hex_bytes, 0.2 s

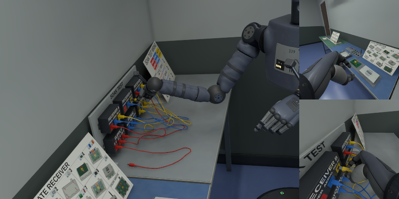R -176 777 1656, -64 74 21, 31 0 95, 2, tips 17 35 124, 16 59 126, 7 45 63, -10 43 56, -22 42 51. L 251 569 902, -61 75 27, 59 21 78, 11, tips 15 -28 124, 15 -65 126, 6 -43 74, -10 -40 66, -22 -39 59. Base. Camera 953, -6 43 90, 99 15 0

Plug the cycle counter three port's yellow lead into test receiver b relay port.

82680081C800800800FFF800800800800800800800800800800800800800800800800800800800800800E30800800800800800800800800800800800800800800800800800800
